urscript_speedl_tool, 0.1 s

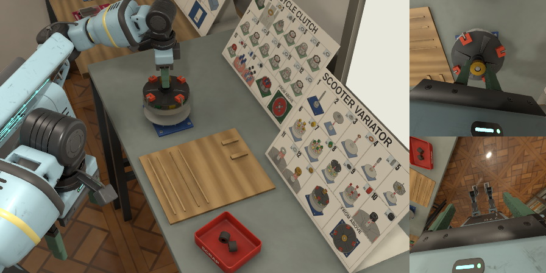R -213 743 542, 0 100 0, -34 0 -94, 110. L -112 961 1207, 0 100 0, -9 0 100, 31. Base. Camera 1946, 0 70 71, 100 0 0

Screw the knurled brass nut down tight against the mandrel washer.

speedl(in_tool([0.000, 0.000, 0.000, 0.00, 0.00, 0.00]), a=5) # right
rq_move(0) # right
speedl(in_tool([0.000, 0.000, 0.000, 0.00, 0.00, -0.47]), a=5) # left
rq_move(206) # left
set_base([0.000, 0.000, 0.00])
